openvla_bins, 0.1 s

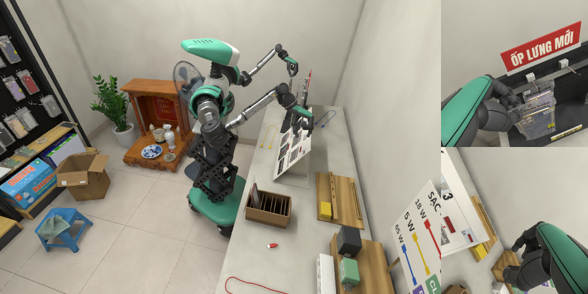R 366 -56 1008, 4 98 20, 100 -3 -6, 19, tips 15 23 124, 15 71 126, 6 43 74, -10 40 66, -21 39 59. L 529 -533 1683, 4 95 30, -93 -8 37, 0, tips 15 -42 124, 24 -54 125, 6 -54 125, -10 -43 56, -22 -42 51. Base. Camera 1828, -5 -77 -63

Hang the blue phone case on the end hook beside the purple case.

128 128 128 128 128 128 52 128 128 128 128 128 128 128 128 128 128 128 128 128 128 128 137 123 142 127 128 127 0 128 128 128 128 128 128 128 128 128 128 128 128 128 128 128 128 128 128
